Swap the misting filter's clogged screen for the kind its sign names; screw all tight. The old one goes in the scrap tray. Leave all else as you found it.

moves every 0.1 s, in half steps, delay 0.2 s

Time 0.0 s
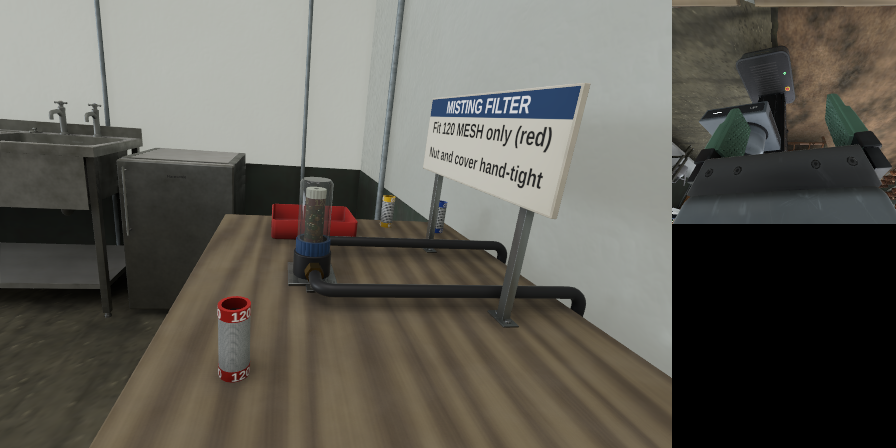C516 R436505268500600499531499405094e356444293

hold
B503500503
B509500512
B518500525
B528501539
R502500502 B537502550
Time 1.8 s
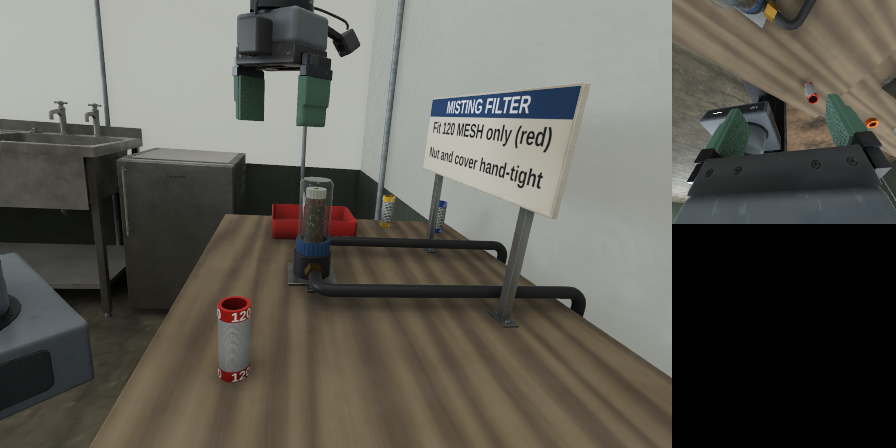C516 R485504374500600499581499442094e406444346

R500500498 B524501530
B514501518
R500500496
hold
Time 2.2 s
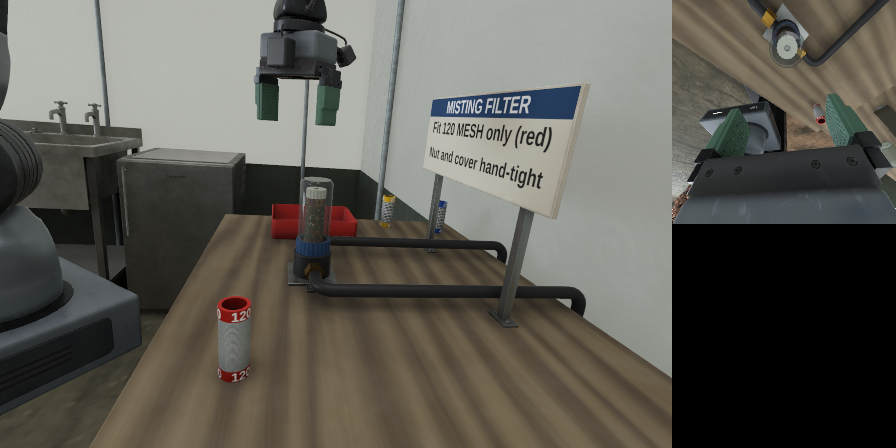C516 R487505392500600499586499450094e410444356

hold
hold
R508508503500520500482 B500500500
R517516506500544500500
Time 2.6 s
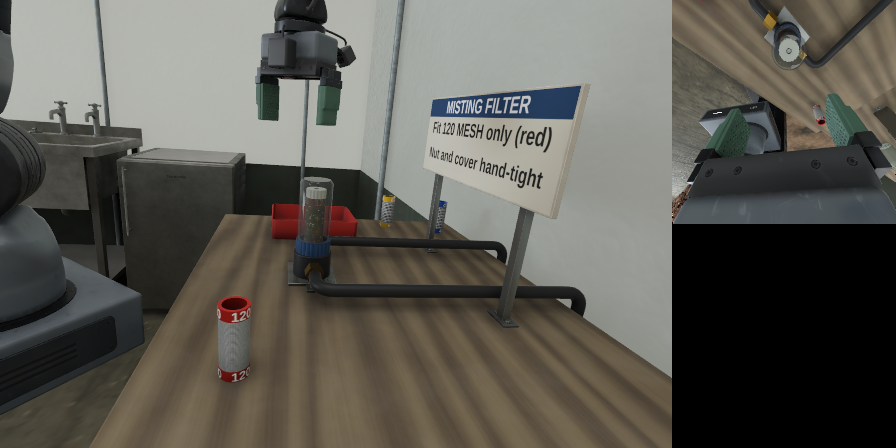C516 R487505391500600500586499449094e410444356

R517516506500574500500
R511512505500598500500
R506506501500610500500
R506506501500614500500
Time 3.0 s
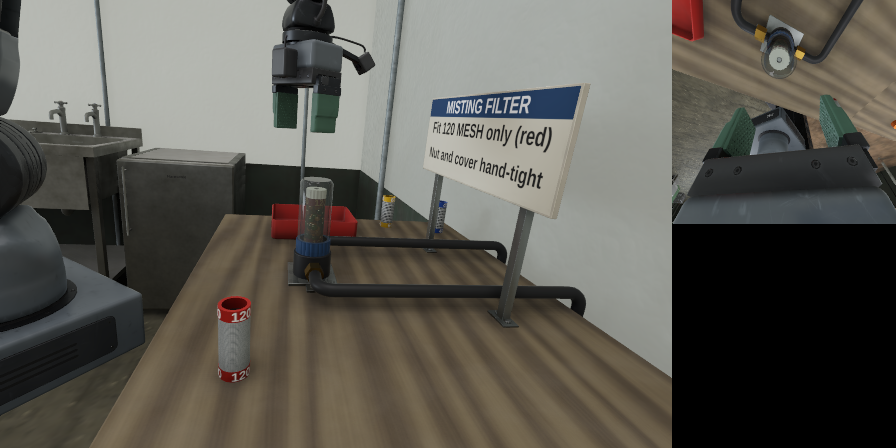C516 R490507392500600500552499415076e413445358

R506506503500614500500
R504504504500612500500
R506504503500612500500
R506506501500614500500
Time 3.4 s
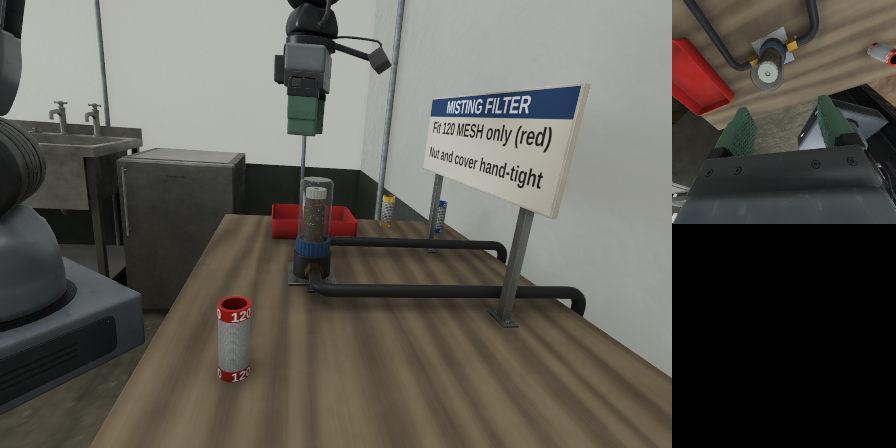C516 R491509393500600499473499404076e415445358

R506506501500614500500
R506506501500614500500
R506506503500614500500
R506506503500614500500
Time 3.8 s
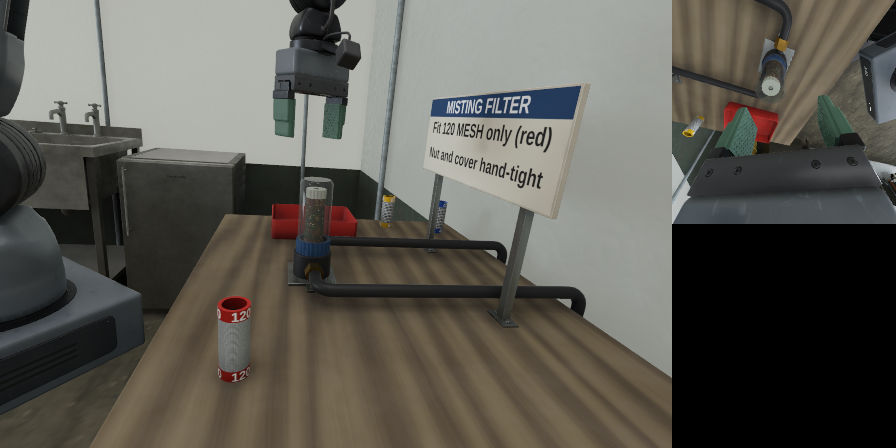C516 R492510393500600500411500454076e416445359

R504506502500612500500
R504506502500610500500
R506506501500606500500
R508506503500596500500
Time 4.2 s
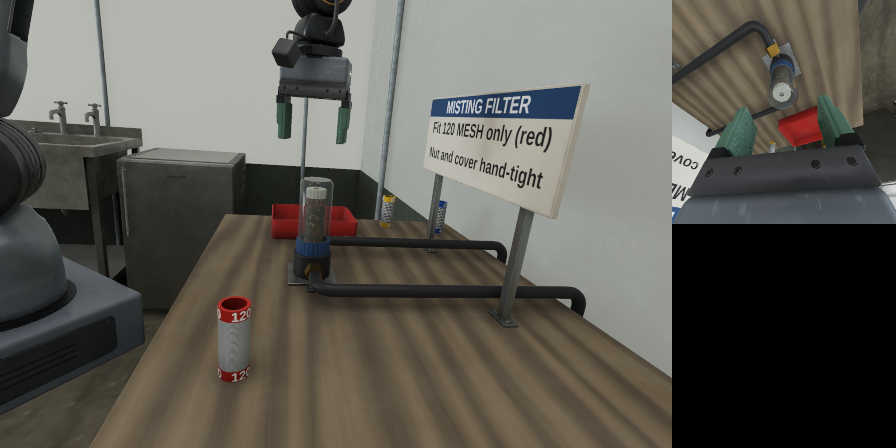C516 R493511394500600500403500524076e417446359

R508510503500572500500
R511512505500544500500
R513512505500520500500
R513510505500506500500
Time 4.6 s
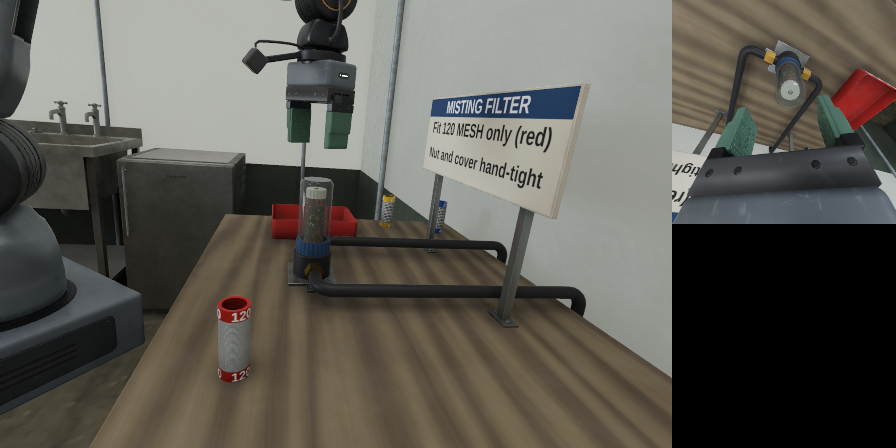C516 R495513395500600500436500577076e420446360

R508508503
R506506503500500500500
hold
hold
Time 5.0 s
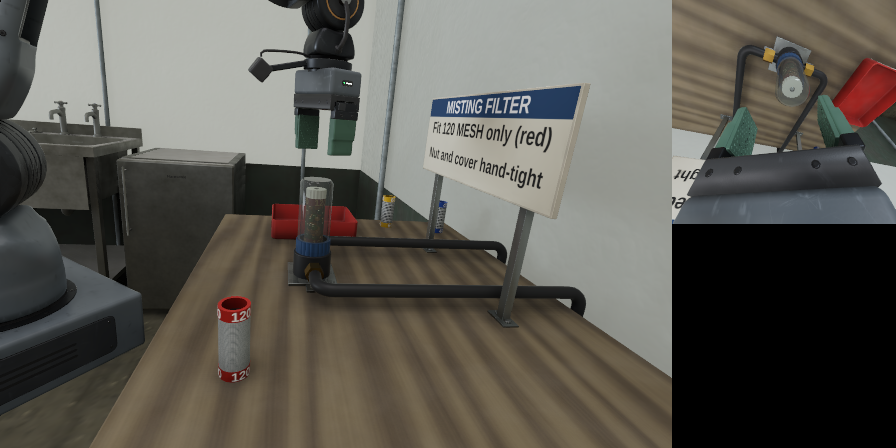C516 R497515395500600500438500579076e422447361

hold
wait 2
R495524509500498500494
R490550517500496500500
R492576517500496500500
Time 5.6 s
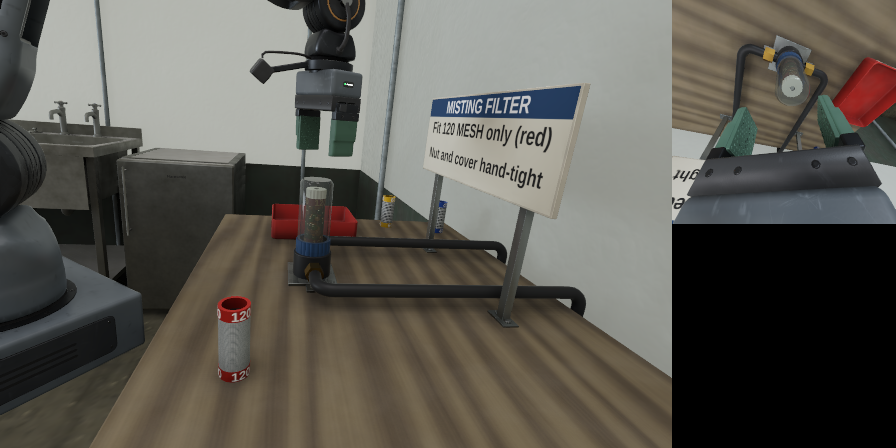C516 R497515396500600500438500579076e422447361

R495588509500496500500
R498576502
R500554502
R500534500
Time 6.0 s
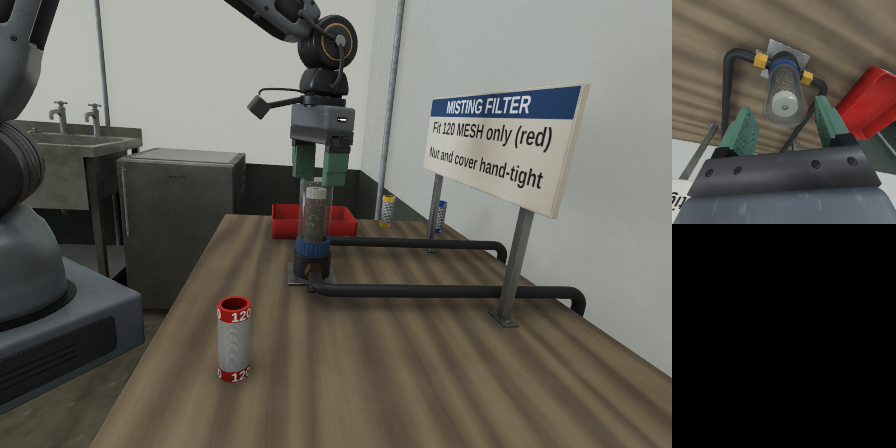C516 R496531398500600500436500577070e426449364

R500522500500500500472
hold
R500502500
hold
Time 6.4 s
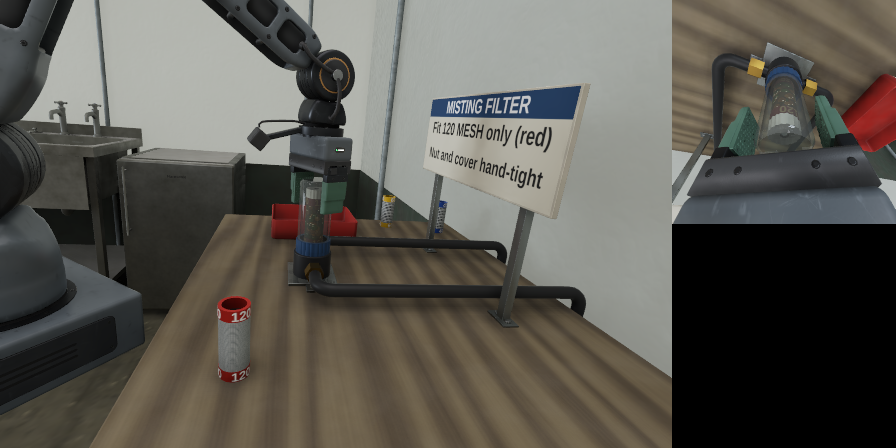C516 R496538398500600500436500577070e428449365

hold
hold
hold
hold
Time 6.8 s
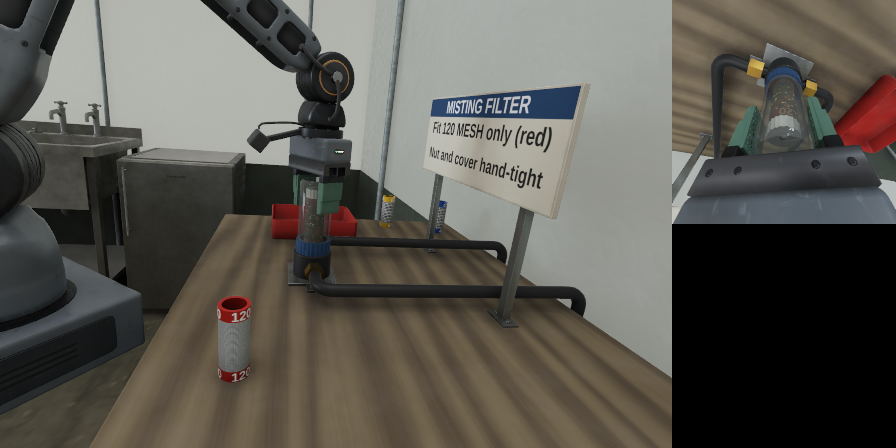C516 R496538399500600500436500577053e428449365

R500498500500450500500
R500496500500400500500
R498496500500378500500
R498496500502376500500
R498496500502376500500
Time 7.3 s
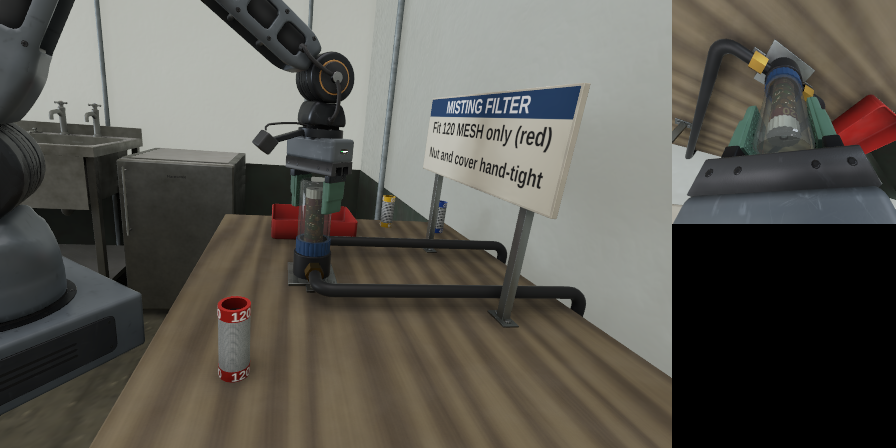C516 R496538399500600500409500541053e428449365

R498496500502376500500
R500496498502376500500
R500496498502378500500
R500496498502378500500
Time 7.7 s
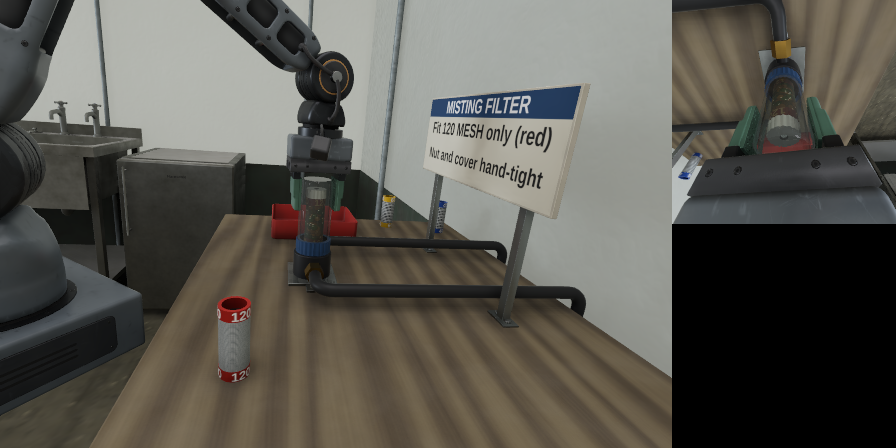C516 R495538399500600499406500465053e428449365

R500496498502376500500
R500496498502376500500
R500496498502376502500
R500496498502378502500
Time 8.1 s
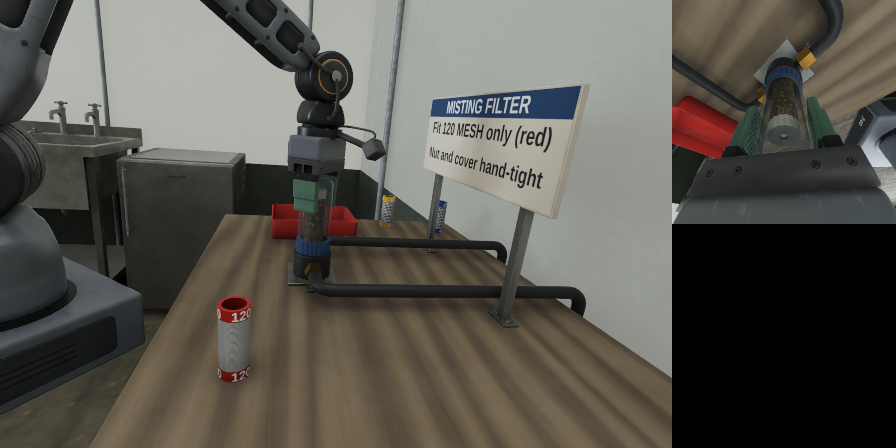C516 R495538398500600499480499402053e428449365

R500496498502378502500
R500496498502376502500
R500496498500376502500
R500496498500378502500
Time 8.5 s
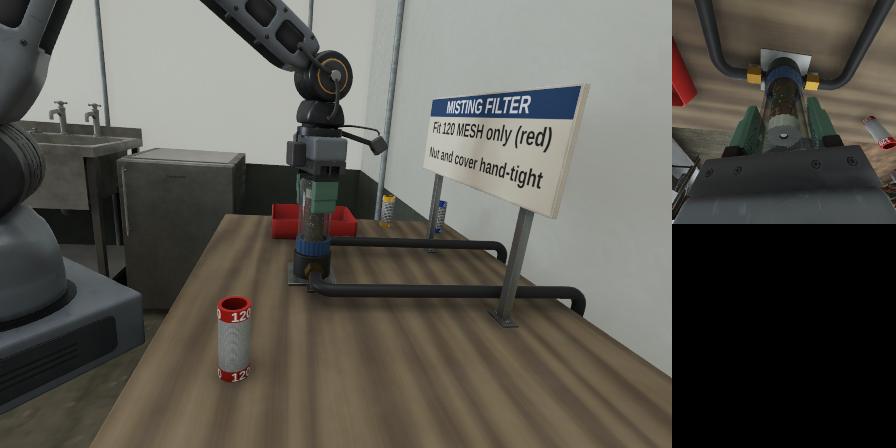C516 R495538398501600499554499416053e428449365

R500496498500378502500
R500496500500376502500
R500496500500376502500
R500496500500376502500
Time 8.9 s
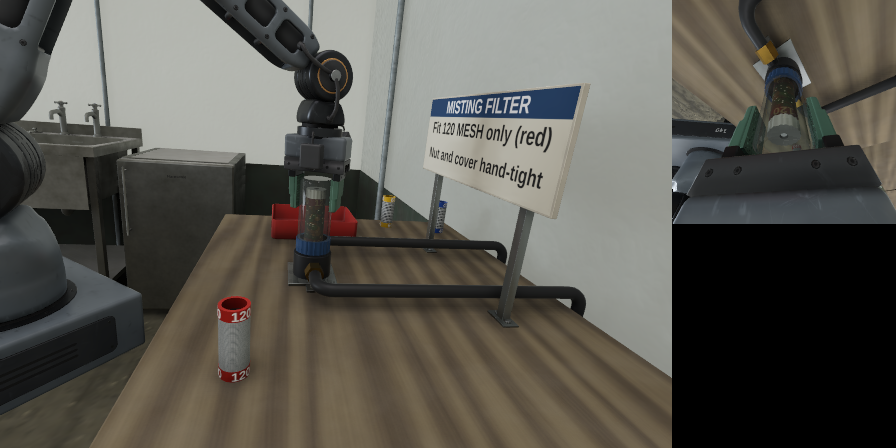C516 R496538398501600500600499500053e428449365

R500496500500376502500
R500496500500376500500
R500496500500376500500
R500496500500376500500
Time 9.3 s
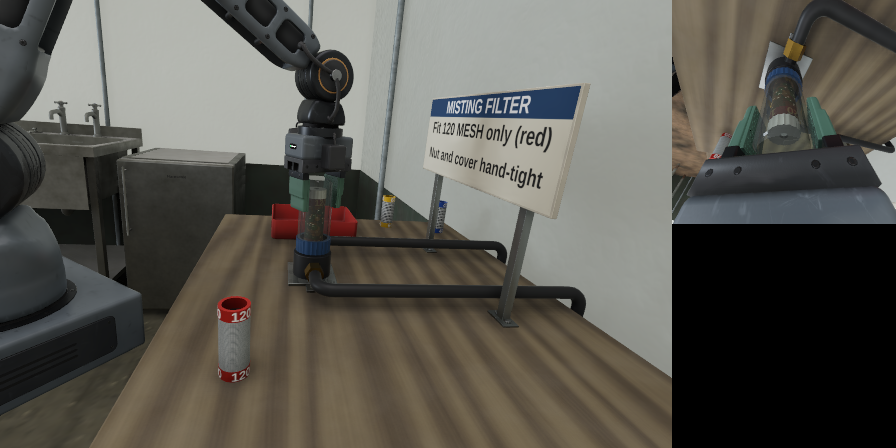C516 R496538398500600500562500578053e428449365

R500496500500386500500
R500496500500426500500
hold
hold
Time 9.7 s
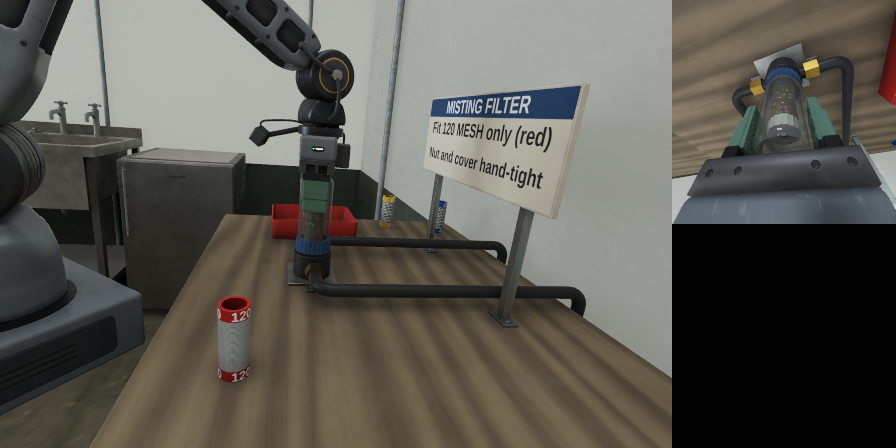C516 R496537398500600500484500599053e428449365

hold
R500500500
hold
hold
hold
R500500500500500500512
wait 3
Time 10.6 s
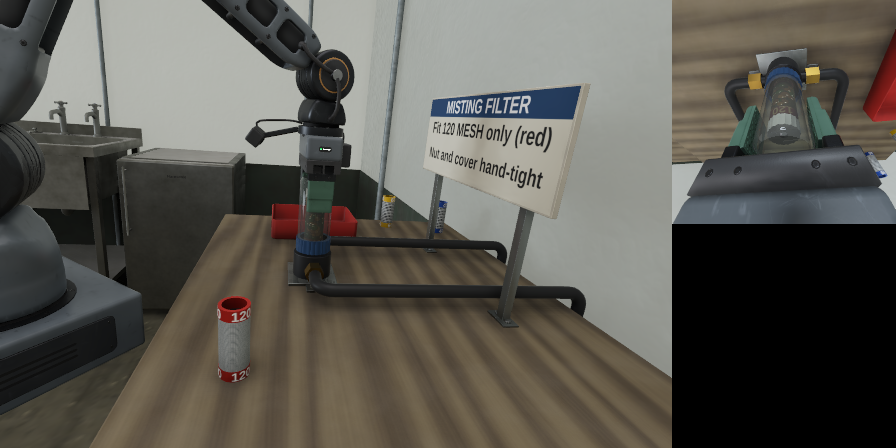C516 R496537398500600500479500598053e428449365

hold
hold
R500500500500518500500
R500498500500564500500
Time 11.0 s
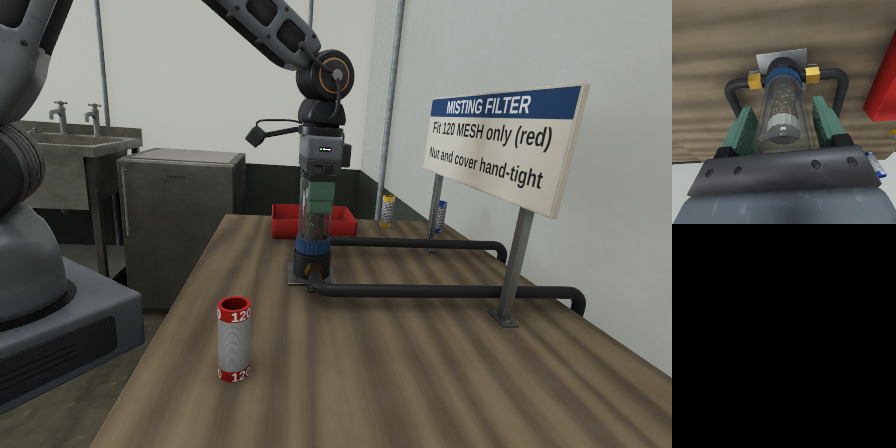C516 R496537398500600500479500598065e428449365

R500496500500604500500
R500498500500620500500
R500500500498624500500
R500500500498624502500
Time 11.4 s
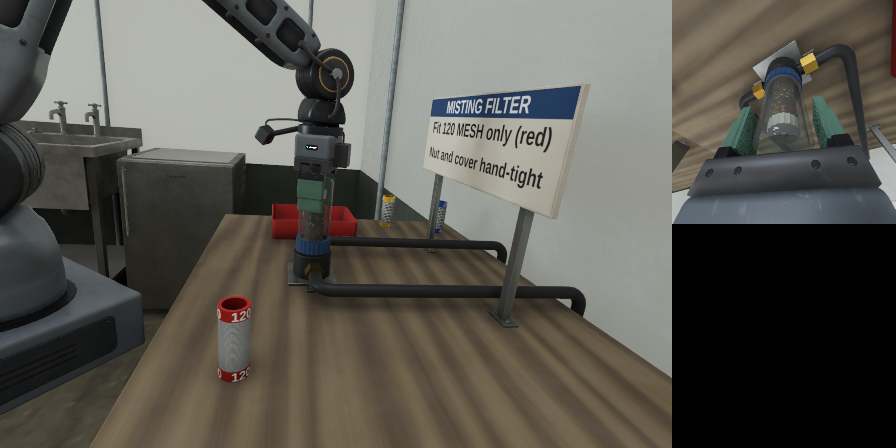C516 R496537398500600500530500595065e428449365

R500500500500624502500
R500500498500624500500
R498500500500624500500
R498500500500624500500
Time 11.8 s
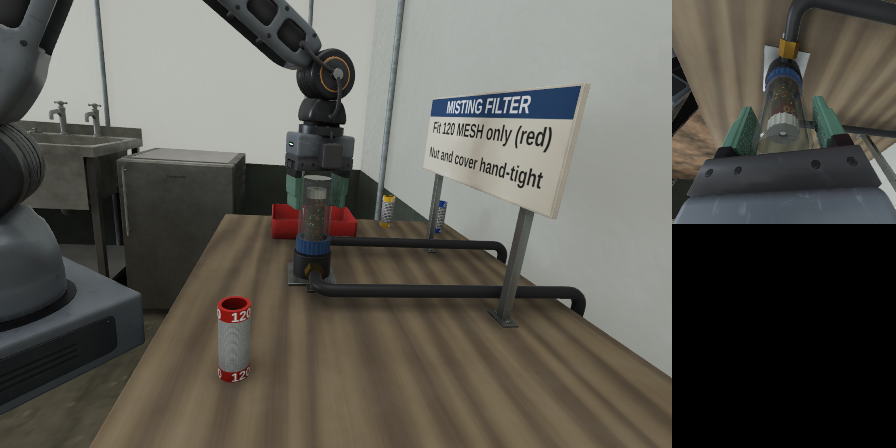C516 R496537398500600500597500525065e428449365

R500502500500624500500
R500502500498622500500
R500500500500622500500
R500500500500624500500
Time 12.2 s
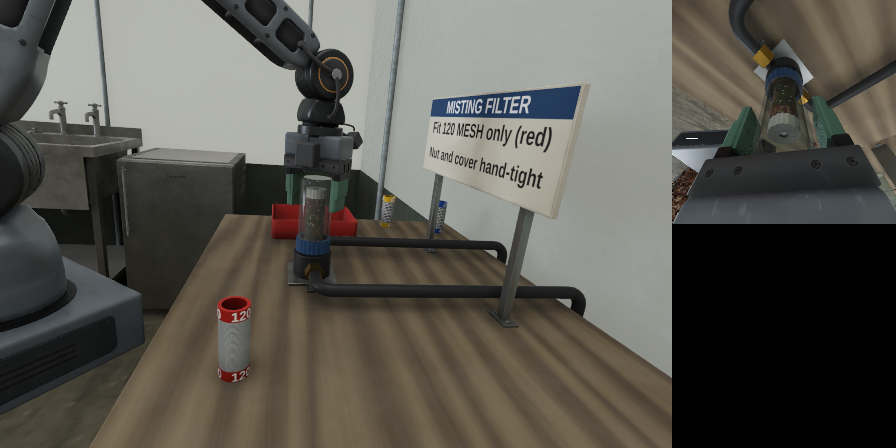C516 R496537398500600500586500450065e428449365

R500500500500624502500
R500500502500624502500
R500500500500624500500
R500500500500624500500
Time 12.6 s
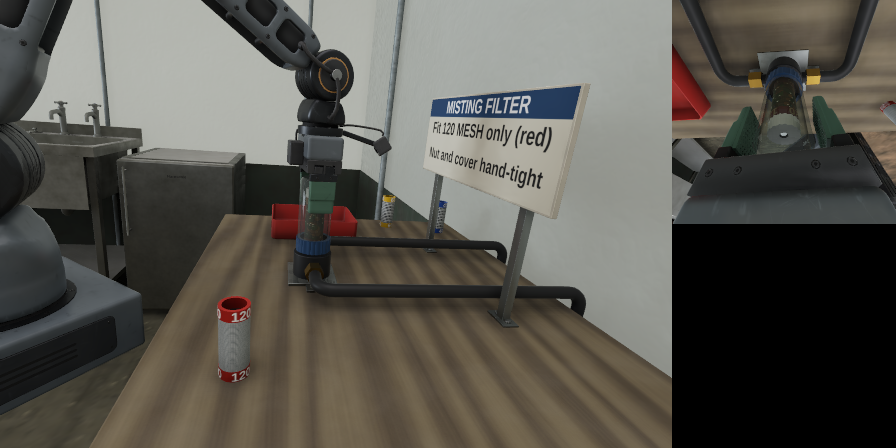C516 R496537399500600500504500400065e428449365

R500500500500624500500
R500502500500624500500
R500502500500604500477
R500500500500558500500
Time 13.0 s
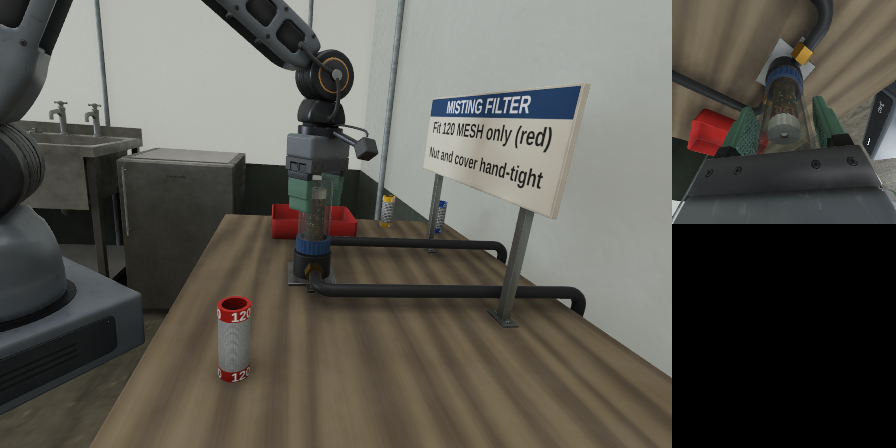C516 R495538398500600500424500435065e428449365

hold
R500498500500502500500
hold
hold
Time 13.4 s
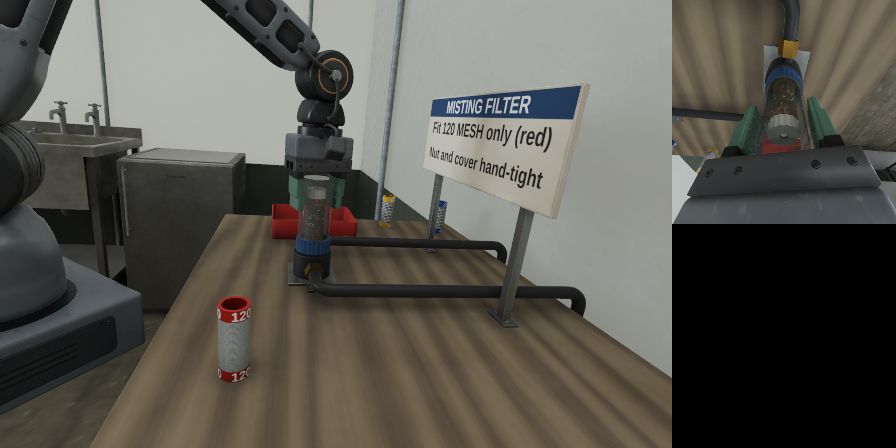C516 R496538398500600500410500456054e428449365

R500498500500482500500
R500496500500436500500
R500494500500396500500
R500494500500378500500
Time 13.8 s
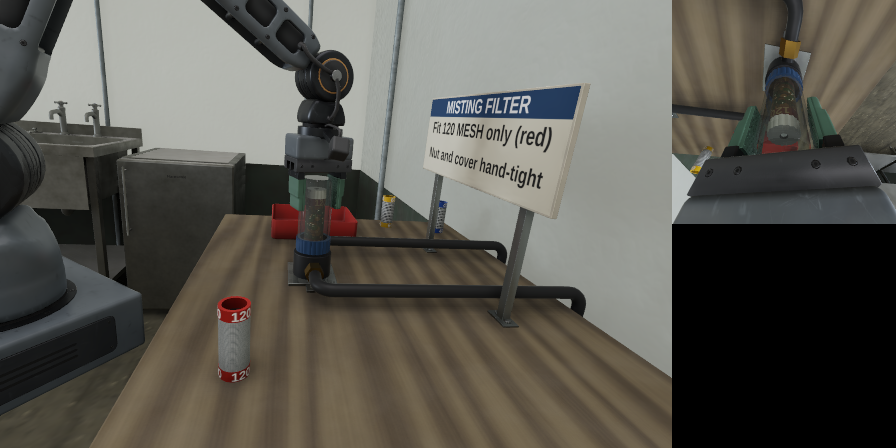C516 R496538398500600500420500440054e428449365

R500494500500376500500
R500494500500376500500
R500494500500376500500
R500494500500376500500
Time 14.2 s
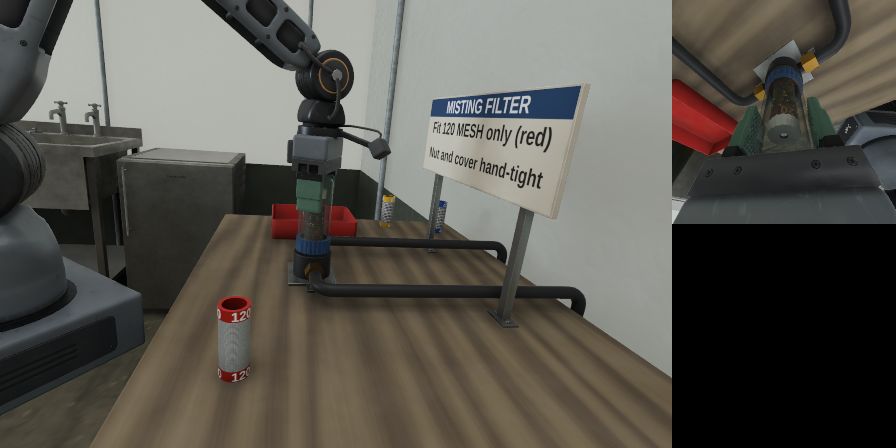C516 R495538398500600500485500401054e428449365

R500494500502376500500
R500494500502376500500
R500494500502376500500
R500494500502378500500
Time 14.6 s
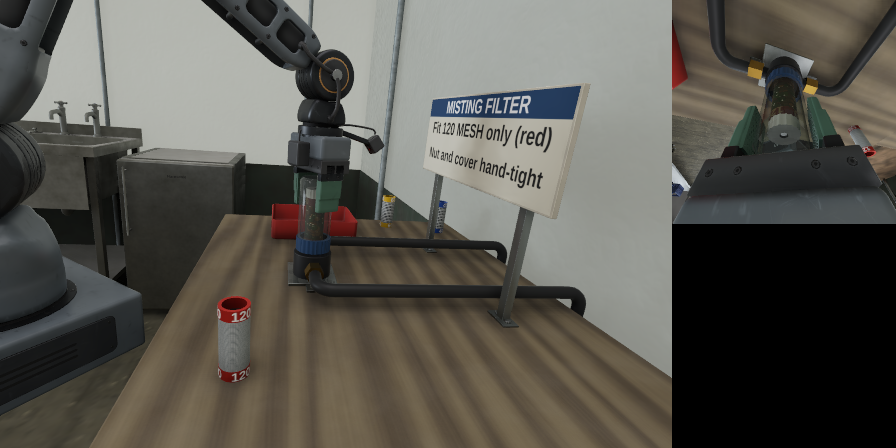C516 R495537398500600499576500435054e428449365

R500494502502376500500
R500494502502376500500
R500494502502376500500
R500494500502376500500
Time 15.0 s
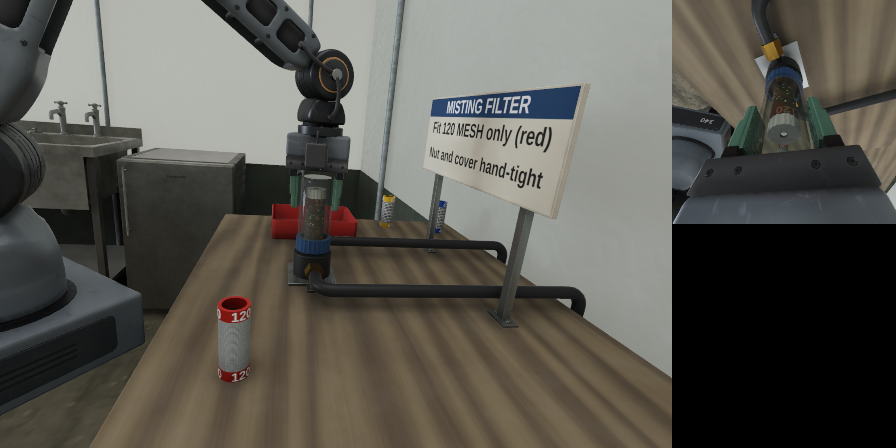C516 R496537398500600499598500518054e428449365

R500494500502376502500
R500494500502378502500
R498494500502378502500
R498494500502376502500
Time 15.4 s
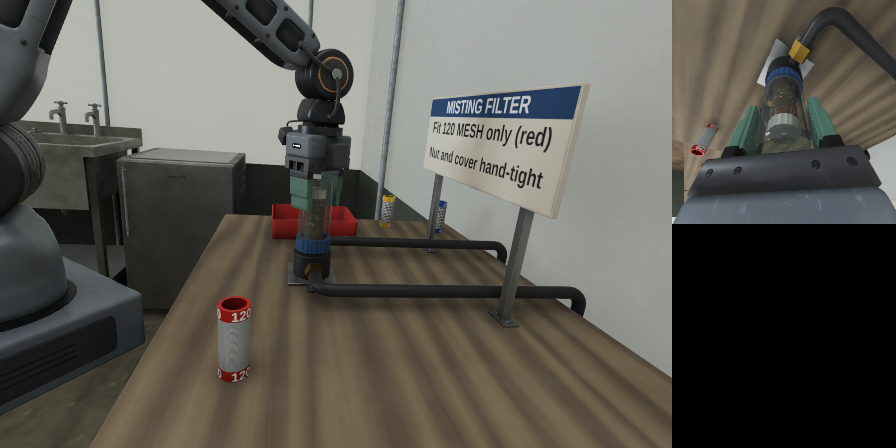C516 R496537398501600499548500588054e428449365

R498494500500394502500
R498494500500440502500
hold
hold
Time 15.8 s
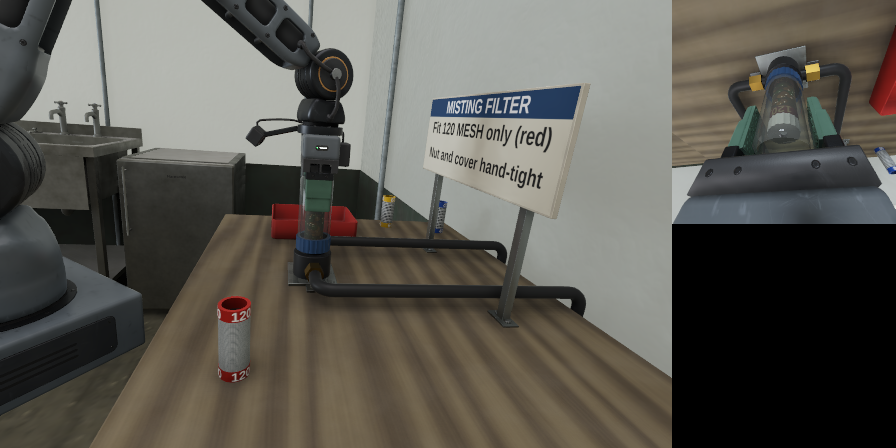C516 R496537398501600500482501598054e427449365

R500500500500500500500
hold
hold
hold
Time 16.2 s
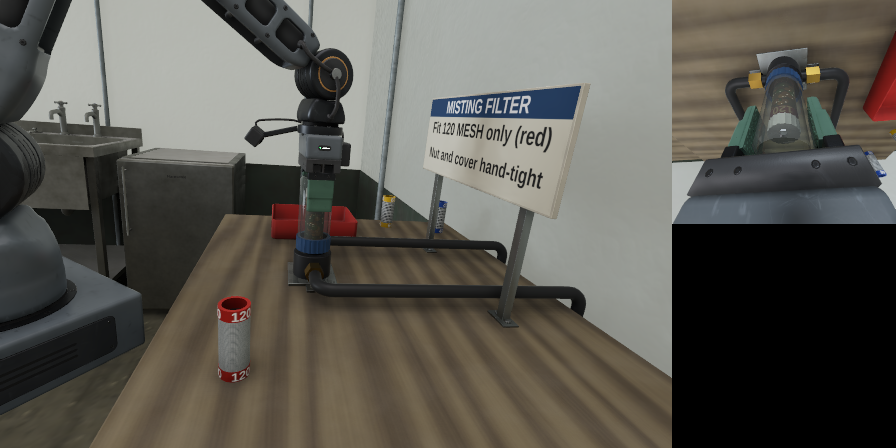C516 R496537398501600500479501598054e428449365

R500500500500500500511
hold
hold
hold
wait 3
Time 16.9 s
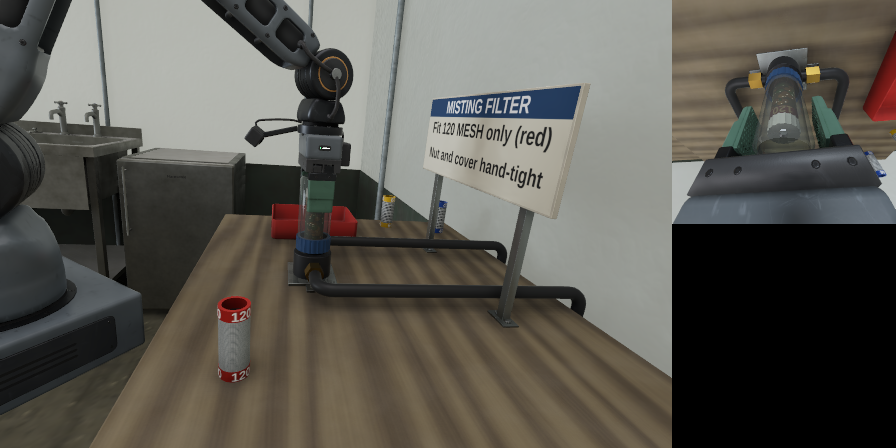C516 R496537398501600500479501598065e427449365

R498498500500532502500
R498496500500580502500
R500496500500612500500
R500498500500622500500
R500500500500622500500
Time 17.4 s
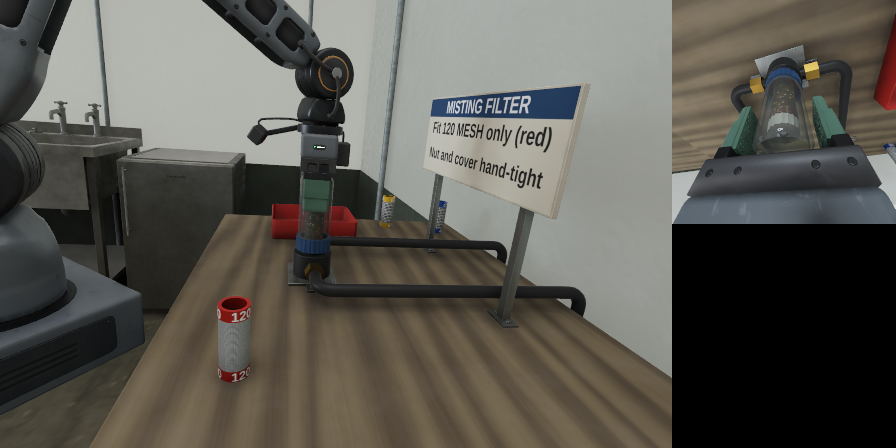C516 R495537398500600500515500599065e427449365

R500502500500624500500
R500502500500624500500
R500500500500624502500
R500500500500624502500
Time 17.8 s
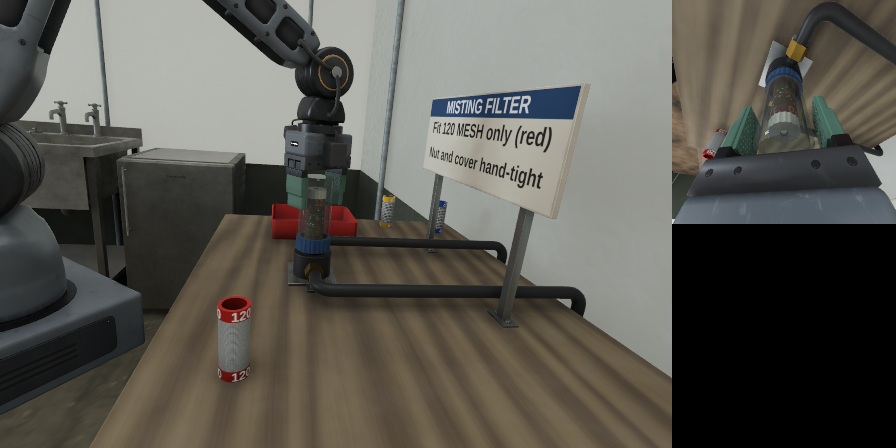C516 R496537398500600500580500560065e427449365

R500500500500624500500
R500500500498622500500
R500500500500622500500
R500500500500624500500
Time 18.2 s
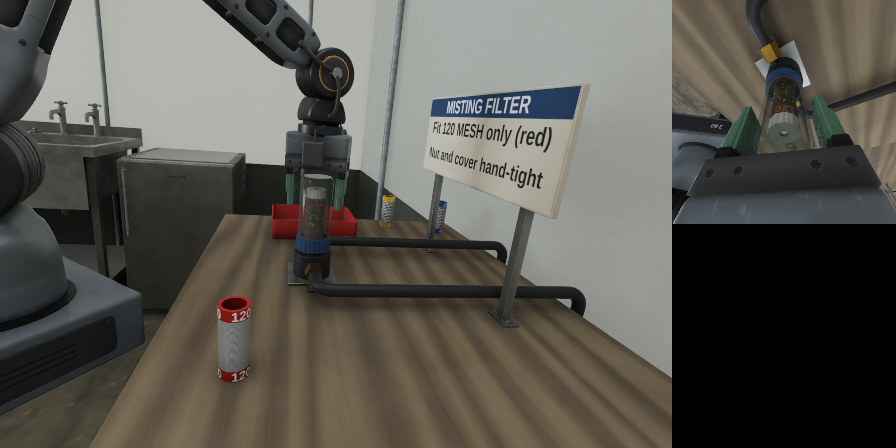C516 R495537398500600500597500474065e427449365

R500500500500624500500
R500500500500624502500
R500502500500624502500
R500500500500624500500
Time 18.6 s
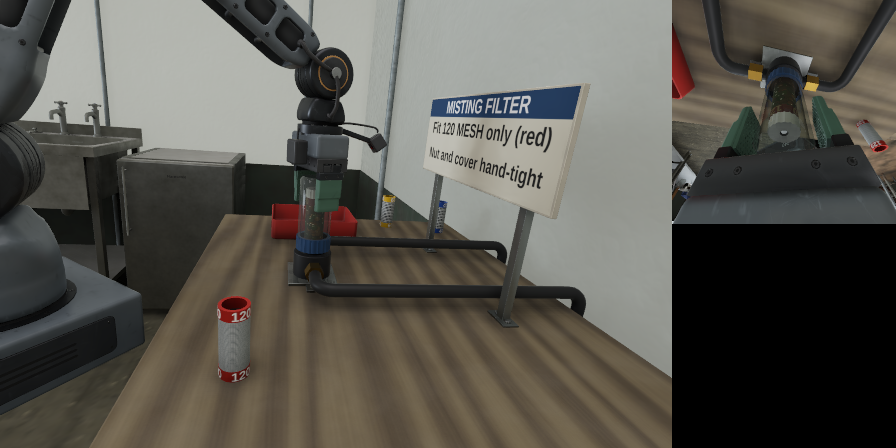C516 R495537398500600500541500409065e427449365

R500500500500624500500
R500500500500624500500
R500500500500622500477
R500500500498592500500
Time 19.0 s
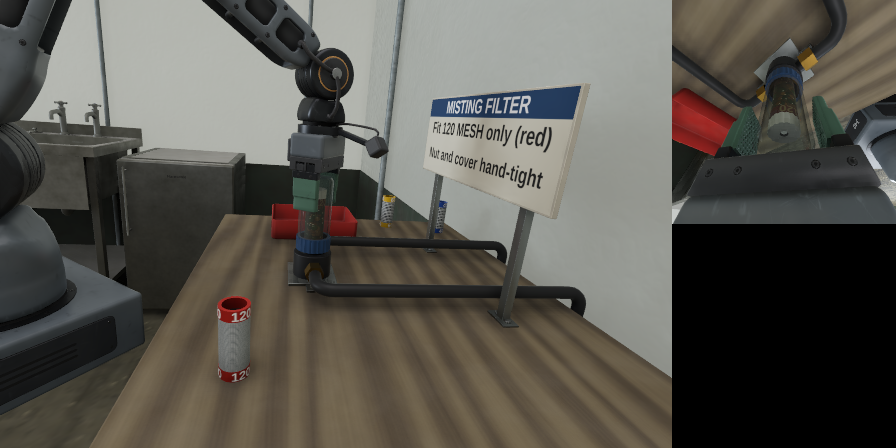C516 R495537398500600500444500417065e428449365

R500500500500544500500
R500500500500512500500
hold
hold
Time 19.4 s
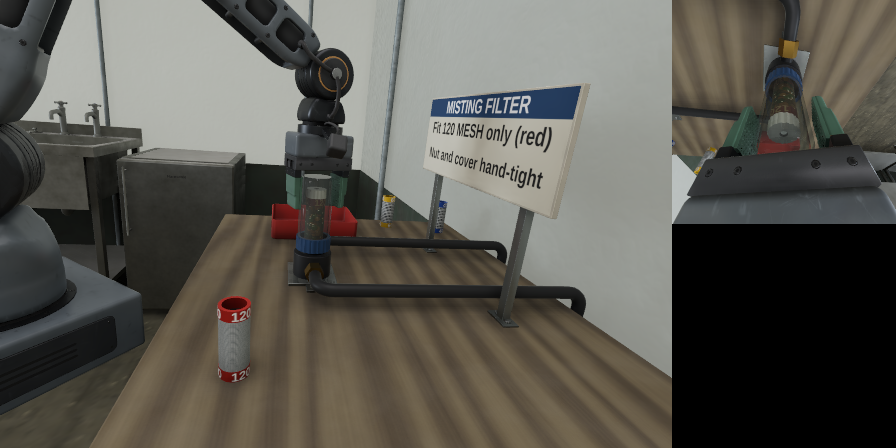C516 R496537398500600500410500456054e428449365

R500500500500498500500
R500498500500468500500
R500496500500420500500
R500494500500388500500
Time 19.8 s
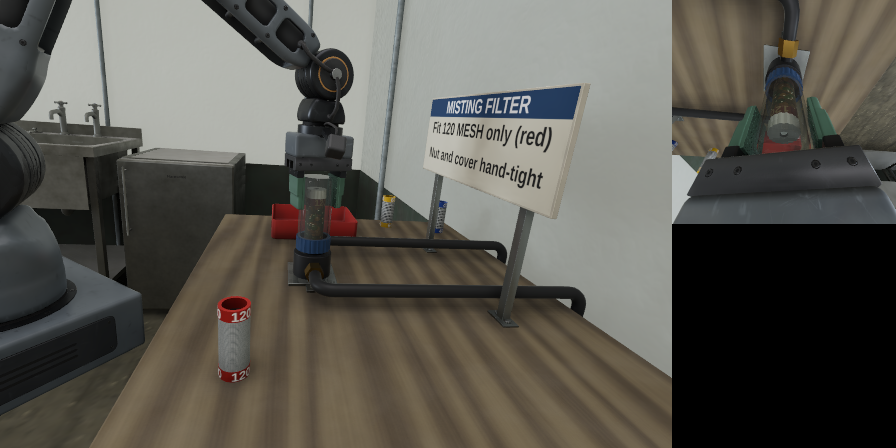C516 R496537398500600500410500457053e428449365

R500494500500378500500
R500494500500376500500
R500494500500376500500
R500494500500376500500
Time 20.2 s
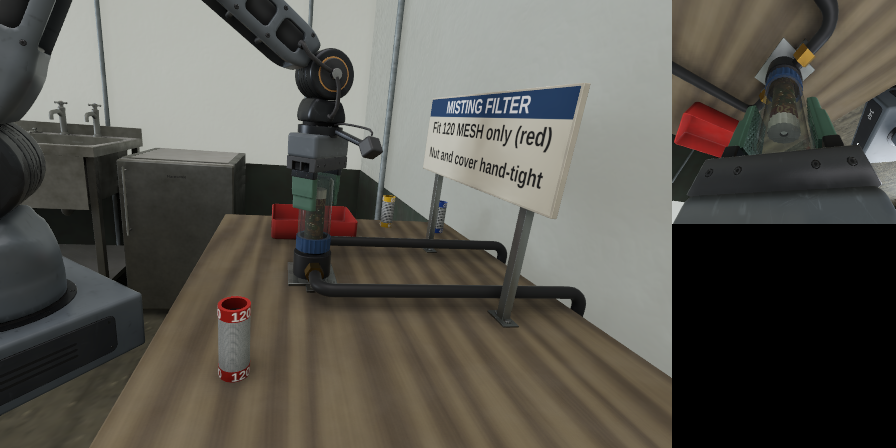C516 R495537398500600500459500409053e427449365

R500494500500376500500
R500494500502376500500
R500494500502376500500
R500494500502376500500
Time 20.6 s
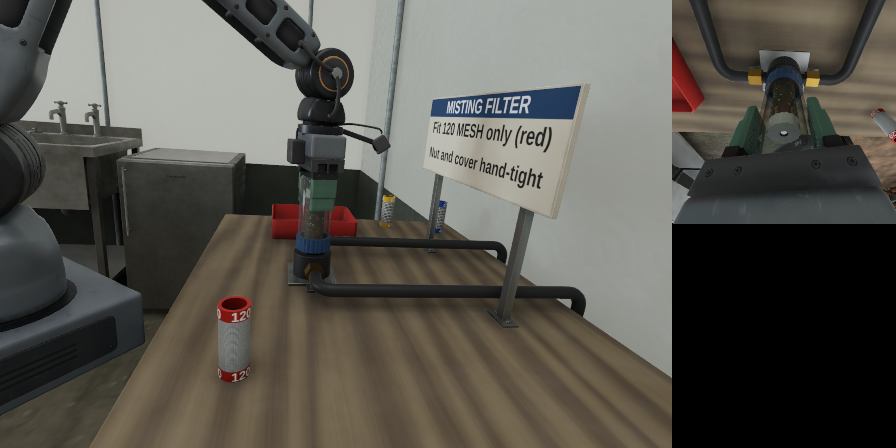C516 R495537398500600500556500417053e427449365

R500494500502378500500
R500494500502376500500
R500494502502376500500
R500494502502376500500
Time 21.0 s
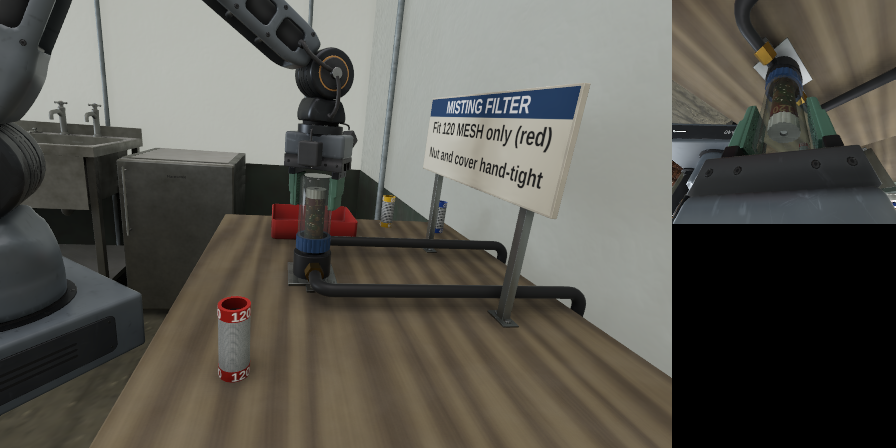C516 R496537398500600499600500491053e427449365

R500494500502376500500
R500494500502376502500
R500494500502378502500
R498494500502378502500
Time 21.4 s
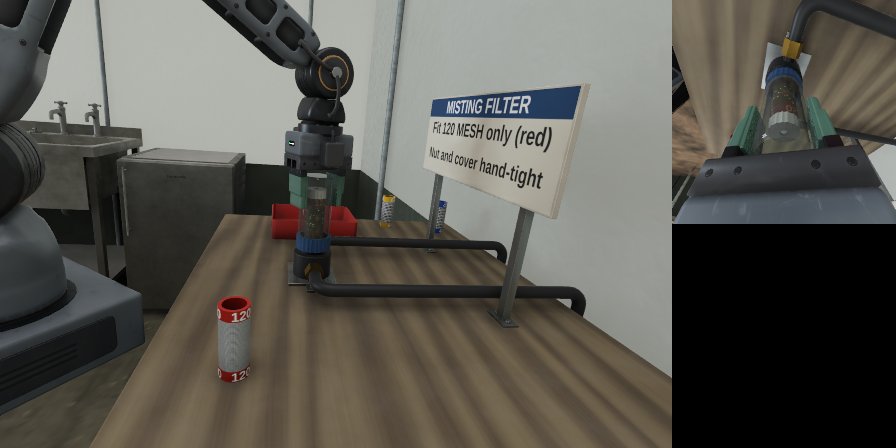C516 R496537398500600499569500572053e427449365

R498494500500376502500
R498494500500406502500
R498496500500456502500
R498496500500488502500
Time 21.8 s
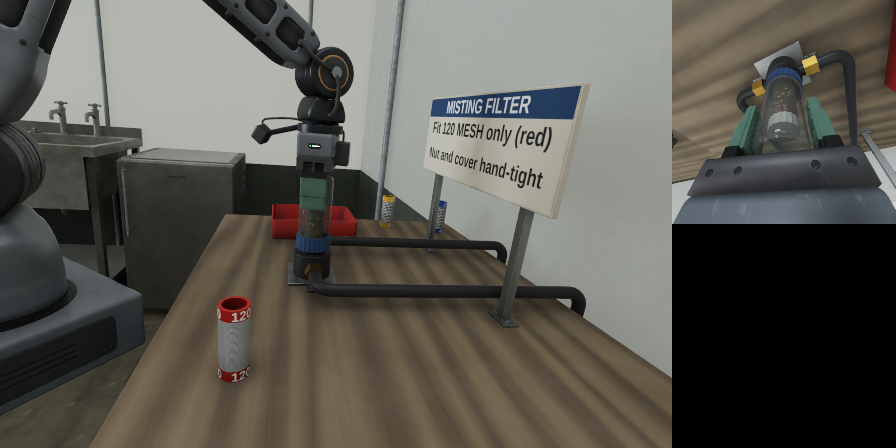C516 R496537398501600500489500599053e427449365

hold
hold
R500500500500500500500
hold
